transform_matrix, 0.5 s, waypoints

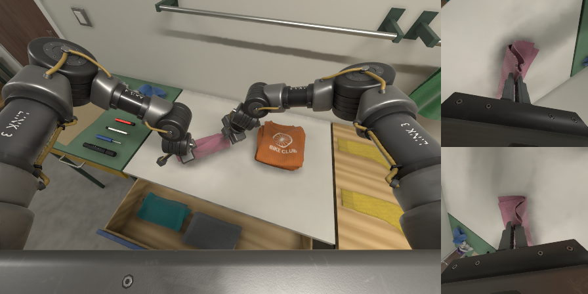R 605 -26 963, 34 28 -90, -80 -41 -43, 5. L 525 134 963, 46 4 -89, 80 41 43, 5. Base. Head 0 54. Camera 123 -1 1553, 58 0 -81, 0 -100 0
right matrix: 0.483 -0.805 0.345 0.605 -0.872 -0.406 0.275 -0.026 -0.082 -0.434 -0.897 0.963; gripper: 0.005
left matrix: -0.381 0.803 0.459 0.525 0.911 0.411 0.038 0.134 -0.158 0.432 -0.888 0.963; gripper: 0.005
base: 0.000 0.000 0.000
head: -0.001 0.950

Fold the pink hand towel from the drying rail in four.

right matrix: 0.486 -0.786 0.382 0.573 -0.870 -0.392 0.300 -0.042 -0.086 -0.478 -0.874 0.931; gripper: 0.003
left matrix: -0.373 0.782 0.499 0.493 0.915 0.398 0.062 0.119 -0.150 0.480 -0.864 0.930; gripper: 0.000
